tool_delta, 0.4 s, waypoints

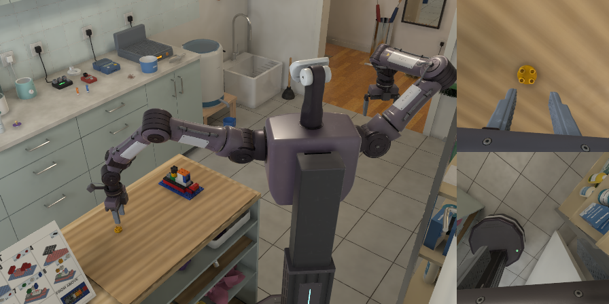R 618 934 1645, 0 100 0, 100 0 5, 110. L -450 1194 1305, 0 100 0, 13 0 99, 40. Base. Camera 1270, -1 56 83, 100 2 0

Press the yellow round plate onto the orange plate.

R500501500 L511485504500501497500 B500500500
